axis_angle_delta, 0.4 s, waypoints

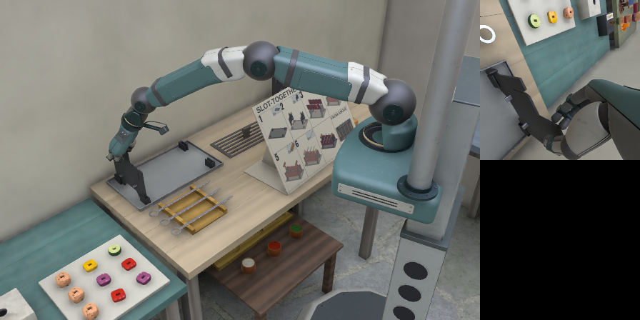R 795 206 161, 42 -46 -78, 30 88 -36, 21, tips 15 29 124, 21 65 125, 4 64 125. Base. Camera -146 1130 1042, 40 -70 -59, -88 -48 -2

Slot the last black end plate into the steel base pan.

position: 0.0 0.0 0.6; gripper: 2.1; thumb: 0.0 0.0 0.0; index: 0.0 0.0 0.0
base: 0.0 0.0 0.0
